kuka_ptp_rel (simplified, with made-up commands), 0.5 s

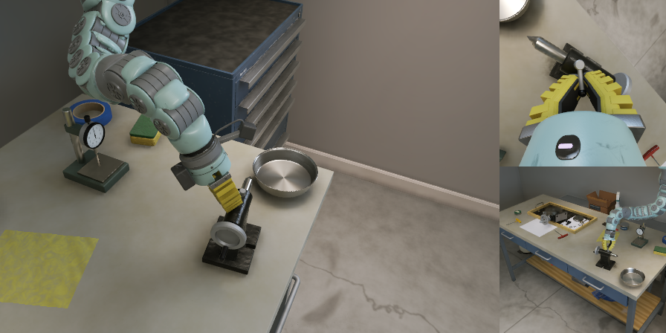R joints 11 9 27 21 64 -31 -66, 641 -192 131, 42 10 -90, 73 -63 27, 1. Torso joints 777. Camera 851 -640 643, -27 70 -66, 92 40 5

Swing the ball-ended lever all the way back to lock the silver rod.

PTP_REL {A1 -3.42, A2 8.22, A3 -4.28, A4 -10.14, A5 -15.75, A6 1.02, A7 -30.52}
GRIP(0.1)
